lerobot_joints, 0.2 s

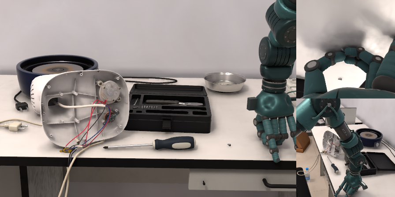R joints -8 44 111 0 26 170, 546 77 4, -1 0 -100, -95 -31 1, 0, tips 0 -10 128, 35 97 134, 12 6 130, -12 4 129, -35 94 136. Camera -571 403 510, 94 -1 -33, 0 -100 2
{"j1.pos": -8.3, "j2.pos": 43.8, "j3.pos": 110.8, "j4.pos": 0.1, "j5.pos": 25.9, "j6.pos": 170.4, "grip.pos": 0, "thumb_x.pos": 0.0, "thumb_y.pos": -9.9, "thumb_z.pos": 127.9, "index_x.pos": 34.5, "index_y.pos": 96.6, "index_z.pos": 134.5, "middle_x.pos": 11.5, "middle_y.pos": 5.9, "middle_z.pos": 130.2, "ring_x.pos": -11.5, "ring_y.pos": 4.0, "ring_z.pos": 129.4, "little_x.pos": -34.5, "little_y.pos": 94.3, "little_z.pos": 136.2}

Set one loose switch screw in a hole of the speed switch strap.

{"j1.pos": -8.3, "j2.pos": 42.8, "j3.pos": 111.1, "j4.pos": -0.1, "j5.pos": 26.1, "j6.pos": 170.5, "grip.pos": 0, "thumb_x.pos": 0.0, "thumb_y.pos": -6.9, "thumb_z.pos": 126.9, "index_x.pos": 34.5, "index_y.pos": 90.9, "index_z.pos": 138.6, "middle_x.pos": 11.5, "middle_y.pos": 3.2, "middle_z.pos": 129.0, "ring_x.pos": -11.5, "ring_y.pos": 3.5, "ring_z.pos": 129.4, "little_x.pos": -34.5, "little_y.pos": 91.2, "little_z.pos": 138.7}
